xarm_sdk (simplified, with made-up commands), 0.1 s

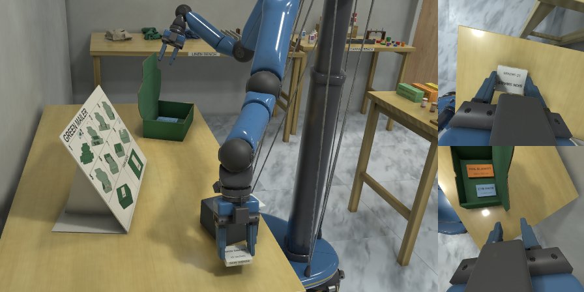R 542 -239 229, 24 47 -85, 96 0 28, 40. L 140 789 51, -10 26 -96, 93 36 0, 60. Base. Camera 128 1591 671, 8 -91 -41, -99 -11 6
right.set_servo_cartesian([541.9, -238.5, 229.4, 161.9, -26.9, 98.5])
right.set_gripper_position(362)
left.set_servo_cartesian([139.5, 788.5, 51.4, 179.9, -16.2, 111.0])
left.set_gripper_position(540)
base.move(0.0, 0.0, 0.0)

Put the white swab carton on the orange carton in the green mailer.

right.set_servo_cartesian([541.9, -239.3, 229.3, 161.8, -26.9, 98.6])
left.set_servo_cartesian([151.0, 767.8, 89.0, 179.9, -16.2, 107.0])
left.set_gripper_position(450)
base.move(0.0, -0.2, 0.0)
